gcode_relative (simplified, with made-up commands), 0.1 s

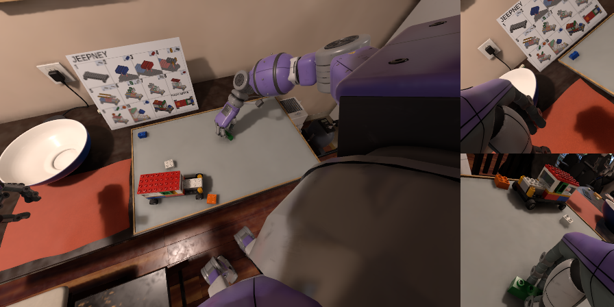R 438 -301 32, 0 0 -100, 2 100 0, 12, tips 15 32 124, 24 58 125, 6 60 125, -10 41 65. L 515 303 176, 0 0 -100, -86 50 0, 24, tips 15 -27 124, 24 -67 126, 7 -66 125, -10 -40 66. Base. Head -41 61. Camera 120 -43 585, 37 -32 -87, -66 -75 0

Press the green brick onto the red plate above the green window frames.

T1 G91 G1 X0.0 Y0.0 Z0.0 A0.0 B0.0 C0.0 S0.0
T1 M100 (ring) 0.0 0.1 -1.2
